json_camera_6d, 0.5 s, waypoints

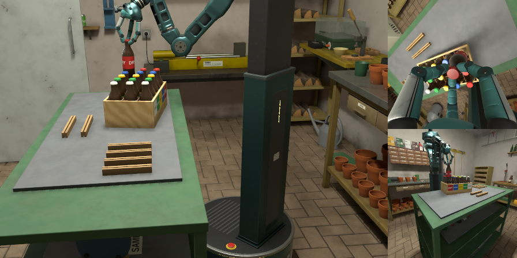R -291 -384 1716, -23 95 20, 83 8 56, 19, tips 0 -16 151, 17 10 152, -16 9 152. Base. Camera 1422, -1 -93 -36
{"arm": {"position": [-0.291, -0.384, 1.716], "rotation": [-0.516, -0.297, 0.804, 0.825, 0.080, 0.559], "gripper": 0.019, "thumb": [0.000, -0.016, 0.151], "index": [0.017, 0.010, 0.152], "middle": [-0.016, 0.009, 0.152]}, "base": [0.000, 0.000, 0.000]}

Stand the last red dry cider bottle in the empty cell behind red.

{"arm": {"position": [-0.291, -0.367, 1.716], "rotation": [-0.515, -0.302, 0.802, 0.825, 0.082, 0.560], "gripper": 0.016, "thumb": [0.000, 0.008, 0.137], "index": [-0.017, -0.009, 0.126], "middle": [0.018, -0.010, 0.125]}, "base": [0.000, 0.000, 0.000]}
